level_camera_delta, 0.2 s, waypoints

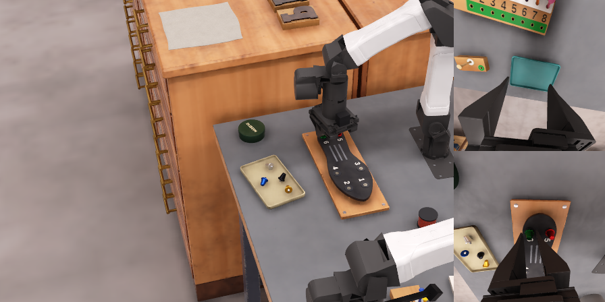R 168 1214 1453, -1 100 1, 90 0 43, 25. L 207 1160 780, -1 100 4, 20 4 -98, 75. Camera 2048, -4 66 75, 100 6 0

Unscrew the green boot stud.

R501500501500505500500 L500500500500500500500
